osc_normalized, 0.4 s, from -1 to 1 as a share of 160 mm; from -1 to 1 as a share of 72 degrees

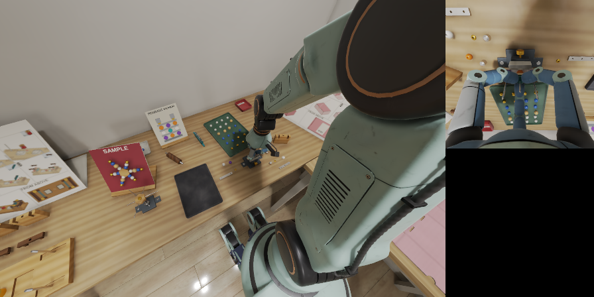R 291 -109 65, 0 0 -100, 49 87 0, 7, tips 0 -11 131, 10 6 131, -10 5 131. Base. Head -28 55. Camera 44 176 605, 51 -27 -82, -47 -88 0

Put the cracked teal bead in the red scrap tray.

[0.001, 0.000, 0.136, 0.000, 0.000, 0.000, 1.00, 0.000, 0.000, 0.000, 0.000, 0.000, 0.000, 0.000, 0.000, 0.000, 0.000, 0.000, 0.000, 0.000, 0.000]
